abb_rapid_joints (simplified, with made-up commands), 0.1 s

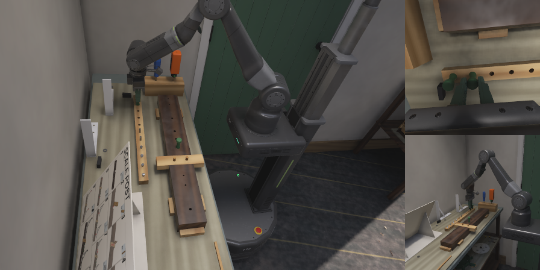R joints 13 52 77 0 51 -13, 588 -191 79, 0 0 -100, 0 100 0, 20. Torso joints 522. Base. Camera 645 829 871, -27 -67 -69, -96 21 17
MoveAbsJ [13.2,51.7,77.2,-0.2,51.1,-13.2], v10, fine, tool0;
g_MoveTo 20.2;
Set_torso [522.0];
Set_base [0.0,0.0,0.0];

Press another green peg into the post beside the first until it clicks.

MoveAbsJ [12.6,49.3,77.9,-0.1,52.7,-12.7], v150, fine, tool0;
g_MoveTo 0.3;
Set_base [-0.1,0.1,0.0];
